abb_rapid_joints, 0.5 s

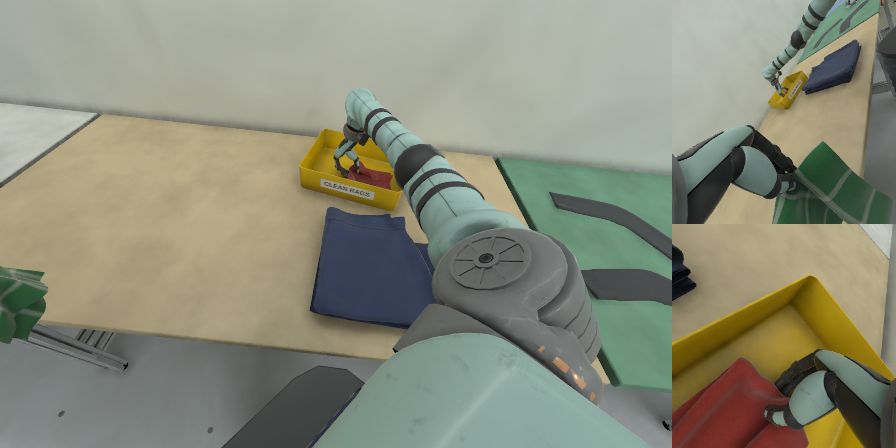R joints 54 55 -18 34 94 -102 -23, 521 -554 33, -39 -26 -88, 74 49 -47, 23, tips 13 22 105, 18 57 106, 3 57 105. L joints 64 51 -25 86 132 -106 -5, 531 179 243, 2 -9 -100, -17 98 -9, 0, tips 7 -30 104, 18 -37 104, 1 -42 105. Torso joints 267. Base. Head -43 46. Camera 105 -56 540, 44 -47 -77, -68 -73 7
T_ROB_R: MoveAbsJ [53.9,54.8,-18.5,34.2,93.7,-101.5,-23.1], vmax, fine, tool0;
T_ROB_R: g_MoveTo 22.6;
T_ROB_R: Set_thumb [13.0,21.6,104.7];
T_ROB_R: Set_index [17.5,56.7,105.6];
T_ROB_R: Set_middle [3.3,56.9,104.9];
T_ROB_L: MoveAbsJ [64.1,51.3,-25.2,85.7,132.2,-105.6,-5.1], vmax, fine, tool0;
T_ROB_L: g_MoveTo 0.0;
T_ROB_L: Set_thumb [7.3,-30.1,104.4];
T_ROB_L: Set_index [17.6,-37.3,103.7];
T_ROB_L: Set_middle [1.4,-42.0,104.9];
Set_torso [267.1];
Set_base [0.0,0.0,0.0];
Set_head [-42.9,45.7];

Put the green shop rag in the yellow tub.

T_ROB_R: MoveAbsJ [47.7,57.9,-13.7,43.9,98.5,-99.5,-19.1], vmax, fine, tool0;
T_ROB_R: g_MoveTo 22.5;
T_ROB_R: Set_thumb [13.0,21.7,104.8];
T_ROB_R: Set_index [17.5,56.6,105.7];
T_ROB_R: Set_middle [4.0,57.1,104.9];
T_ROB_L: Set_thumb [17.1,-65.2,85.9];
T_ROB_L: Set_index [14.6,-19.6,92.6];
T_ROB_L: Set_middle [4.7,-31.1,98.9];
Set_head [-42.8,45.7];
